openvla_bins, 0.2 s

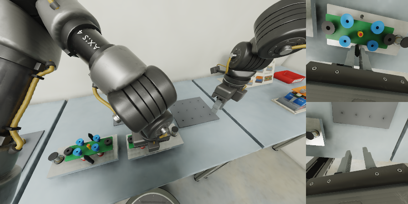R 267 26 425, 0 73 68, 83 -38 41, 30. L -10 161 393, -4 62 78, 97 -15 17, 13. Base. Head 1 43. Camera 1352, 0 -73 -68

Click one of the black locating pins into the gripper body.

128 128 128 128 128 128 71 128 131 130 128 128 128 0 128 128 128 128 128
